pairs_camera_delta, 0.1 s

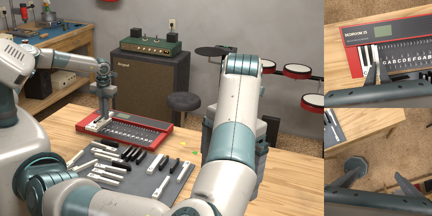R 150 161 827, -2 90 44, 63 35 -69, 128. L -284 41 1798, -2 90 44, 91 20 -36, 11. Base. Camera 1776, 2 -90 -44

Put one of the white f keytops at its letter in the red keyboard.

R: position x=+0 y=+0 z=+0 | L: position x=+0 y=+4 z=+5 rotation rx=+0.3 ry=+0.0 rz=+0.0 grip=-11 | base forward=+0 left=+0 turn_left=+0.0
